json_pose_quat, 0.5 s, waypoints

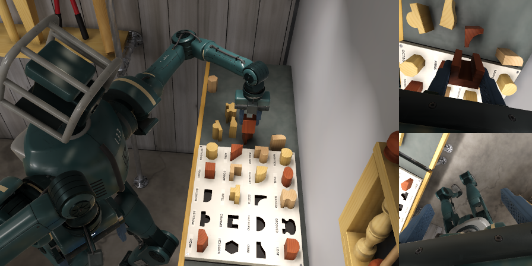R 290 -218 367, 0 0 -100, -35 -94 0, 110. L 322 479 146, 0 0 -100, 90 43 0, 43. Base. Camera 649 -426 1124, -34 58 -74, 86 51 1
{"right": {"position": [0.290, -0.218, 0.367], "rotation": [0.001, 0.984, -0.175, 0.000], "gripper": 0.110}, "left": {"position": [0.322, 0.479, 0.146], "rotation": [0.002, -0.533, -0.846, -0.002], "gripper": 0.043}, "base": [0.000, 0.000, 0.000]}

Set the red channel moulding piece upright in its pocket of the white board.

{"left": {"position": [0.368, 0.343, 0.146], "rotation": [0.000, -0.764, -0.645, -0.001], "gripper": 0.030}}
